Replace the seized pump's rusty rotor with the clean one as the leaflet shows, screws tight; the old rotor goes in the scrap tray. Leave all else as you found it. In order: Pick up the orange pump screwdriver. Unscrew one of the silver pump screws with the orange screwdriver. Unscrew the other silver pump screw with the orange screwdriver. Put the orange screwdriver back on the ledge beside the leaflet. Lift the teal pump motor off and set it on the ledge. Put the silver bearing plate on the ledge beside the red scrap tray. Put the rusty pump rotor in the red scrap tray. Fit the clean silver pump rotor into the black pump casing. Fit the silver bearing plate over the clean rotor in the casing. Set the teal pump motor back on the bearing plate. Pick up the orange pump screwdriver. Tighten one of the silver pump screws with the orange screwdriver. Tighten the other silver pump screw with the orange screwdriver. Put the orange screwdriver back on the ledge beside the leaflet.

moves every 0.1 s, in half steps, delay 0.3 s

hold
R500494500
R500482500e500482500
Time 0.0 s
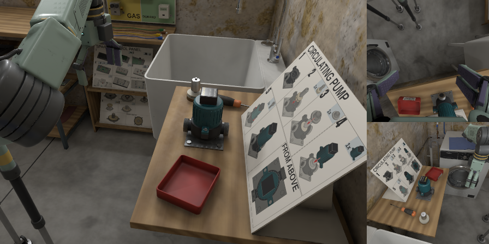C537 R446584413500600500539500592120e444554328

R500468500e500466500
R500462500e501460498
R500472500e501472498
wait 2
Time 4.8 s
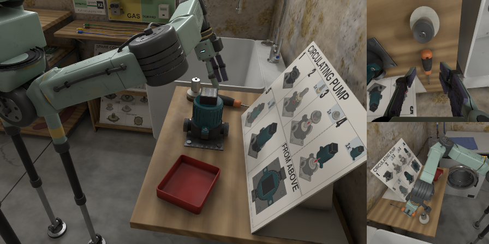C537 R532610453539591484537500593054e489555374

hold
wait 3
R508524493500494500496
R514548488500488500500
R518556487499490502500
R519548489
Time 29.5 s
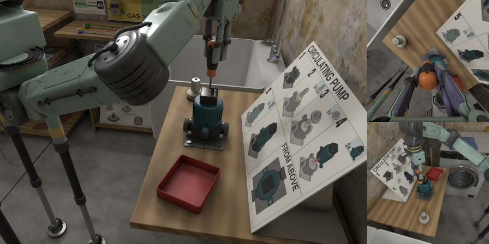C537 R521571421500600500585500447031e480551352

R501504498500376500500e500500497
R501504498500378500500e500502497
R501504498500376500500e501502498
R502504501500378500500e500502500
R502504501500378500500e500500500
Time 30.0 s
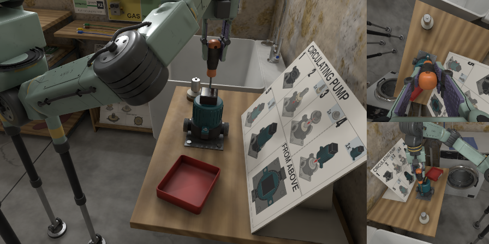C537 R521571421500600500591500540031e480551352

R502504501500384500500e498500499
R500504500501426498500
R500504500501468498500
hold
hold
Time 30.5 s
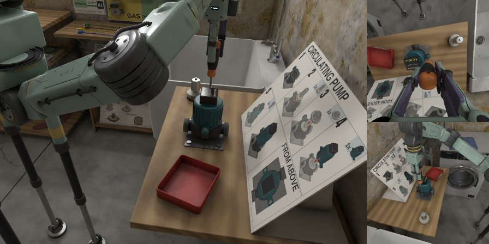C537 R521571421500600500510500600031e480551352

R502498501
R502490501500506500500e493484502
R500490500500546500500
R497494500500592497500
R499498502501618498500
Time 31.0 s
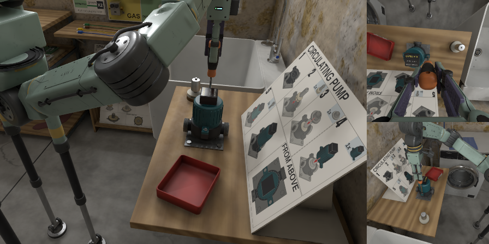C537 R521570421499600500509500600031e480550352

R502498501500620500500
R502498501500622500500e479470501
R502500501500622500500e486482502
R500500500500620500500e497498500
R503500500500620500500e497496500
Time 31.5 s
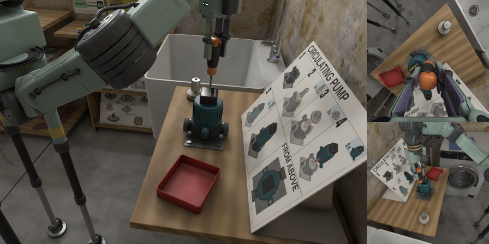C537 R521569421500600500587500550031e474541352

R502500501500620500500e501500498
R500498500500620500500e504506498
R501500498500622500500e500502500
R501500498500622500500e500504500
R501500498500620500500e497498498
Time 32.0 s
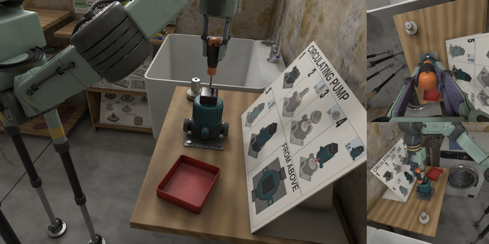C537 R521569421500600500585500447031e474541352

R501498498500622500500e501500498
R501500498500620500500e500498500
R500500500500622500500e497498500
R498500499500622500500e500500500
R500498497500622500500e501502498
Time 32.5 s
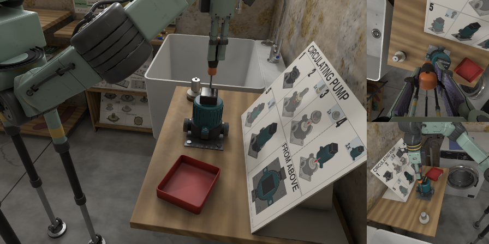C537 R522569421500600500493500400031e473541352

R500500497500622500500e501502498
R498500499499620502500e502502501
R497500500499622502500e497496500
R497500500500612500500
R498506499500572500500
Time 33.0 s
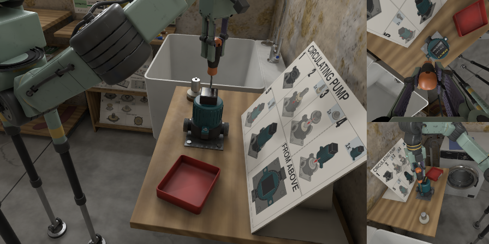C537 R521569421500600500405500470031e473541351

R500512500500520500500
R503512500500458500500
R502506501500408500500e525538497
R502504501500382500500
R502504501500376500500e523534500
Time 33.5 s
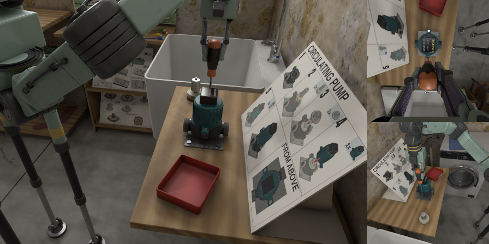C537 R521571421500600500400500501031e472539351

R502504501502376501500
R502504501503376500500
R502504501502378501500
R502504501502376501500e515524504
R499504502500378500500e504508501
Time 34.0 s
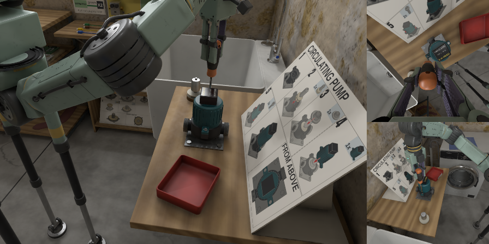C537 R521571421500600500461500408031e478548352

R499504502501376498500e501506496
R500504500502376501500e500502497
R500504500502376501500e500504497
R500504500500378500500e500502497
R500504500500378500500e501504498
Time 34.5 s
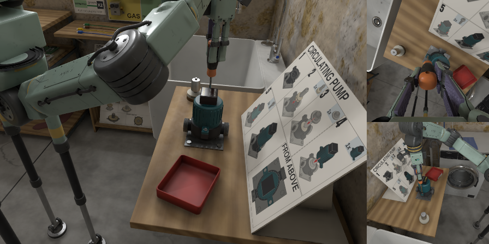C537 R521570421500600500554500416031e480551352

R500504500500378500500e500502497
R500504500500378500500e500502497
R500504500500374500500e500502497
R500504500500376500500e500502497
R501504498500378500500e500502497
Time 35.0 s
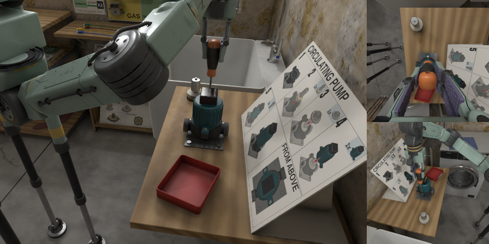C537 R521570421500600500600500508031e480551352

R501504498500376500500e500502497
R503504500500374500500e498502499
R502504501500384500500e498500499
R502504501500426500500
R502504501501470498500
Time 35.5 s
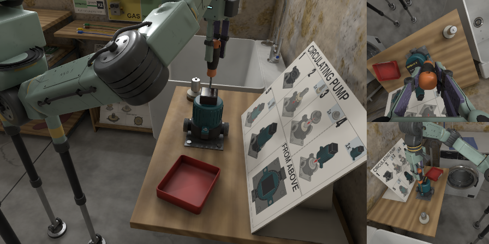C537 R521570421499600500539500592031e480551352

hold
hold
R502498501
R500490500501506498500e490484500
R499490502501546498500
R497492500501592498500
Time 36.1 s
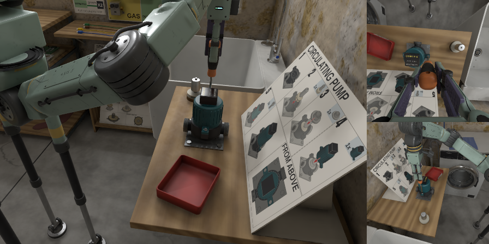C537 R521570421499600500507500600031e480551352

R499498502500618500500
R500500500500622500500
R502500501500620500500e482470501
R502500501500622500500e489482501
R503500500500622500500e499496502
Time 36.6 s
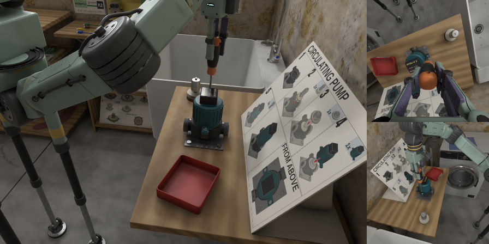C537 R521569421500600500573500568031e475543352

R501500498500622500500e502502501
R500498500500620500500e503502500
R500498500500622500500e503502500
R503500500500620500500e499498502
R501502498500620500500e500502500
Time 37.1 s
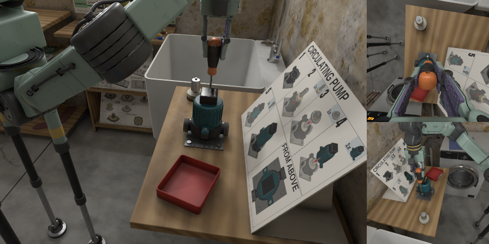C537 R521569421500600500594500466031e473541352

R501500498500622500500e497496500
R500498500500622500500e500500500
R501498498500620500500e500500500
R500500497500622500500e500498500
R500500497500622500500e501502498
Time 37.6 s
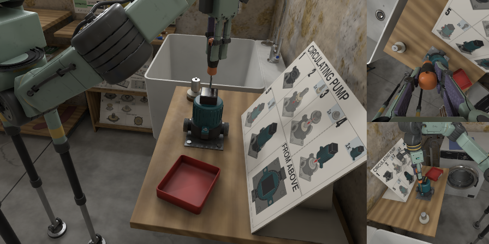C537 R521569421500600500525500403031e473541352

R498500499500622500500e500500500
R500500500500622500500e500500500
R498500499499622502500e500500500
R497498500500622500500e497496500
R497500500500614500500
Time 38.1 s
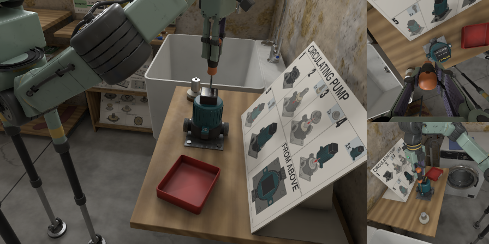C537 R521569421500600500420500440031e473541351

R500506500500572500500
R500512500500520500500
R501512498500458500500
R500506500500408500500e527538496
R502504501500382500500
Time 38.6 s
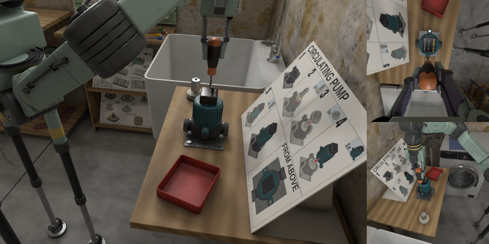C537 R521570421500600500401500510031e471538351

R502504501500378500500e523534500
R503504500502376501500
R502504501500376500500
R502504501500378500500
R502504501500378500500e513522503
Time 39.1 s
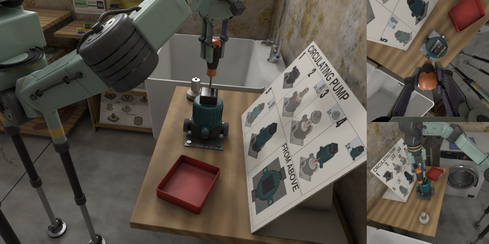C537 R521570421500600500426500433031e477546351

R500504500502376501500e506512499
R500504500502376501500e500502497
R500504500500376500500e500502497
R499504502500376500500e501504498
R500504500500376500500e501504498
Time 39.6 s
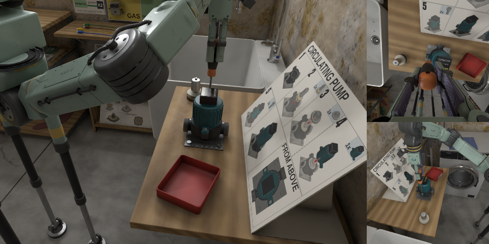C537 R521570421500600500524500403031e480551352

R500504500500374500500e500502497
R500504500500376500500e500502497
R500504500500378500500e500502497
R501504498500378500500e500502497
R501504498500376500500e500502497
